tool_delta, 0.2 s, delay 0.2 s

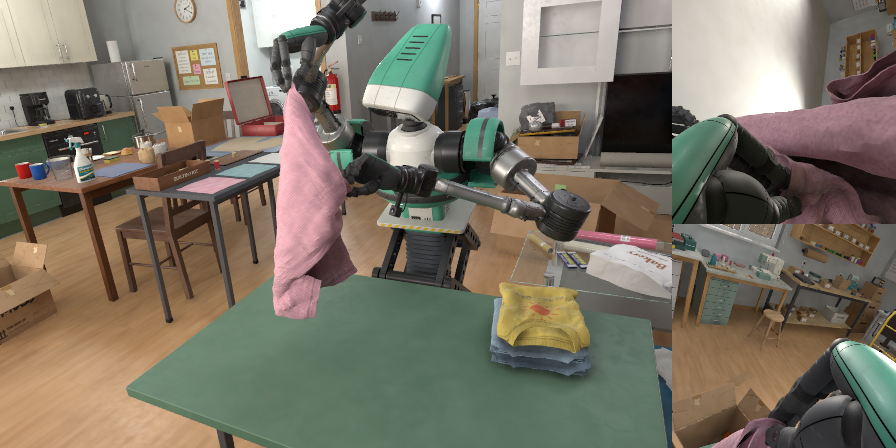R -96 58 970, -21 89 -40, -88 -35 -31, 0, tips 13 36 125, 17 50 125, 5 49 126, -13 47 122, -28 49 109. L -1 286 977, -51 8 -86, 75 53 -39, 0, tips 14 -40 125, 19 -53 126, 4 -46 126, -13 -47 121, -27 -49 109. Base. Camera 628, -3 34 94, 100 9 0

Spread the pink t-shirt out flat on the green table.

R456500491502508480501t504525490i502486494m500493496r500500500l500500500 L453504482492523499501t504473489i500515494m501507497r500500500l500500500 B500500500
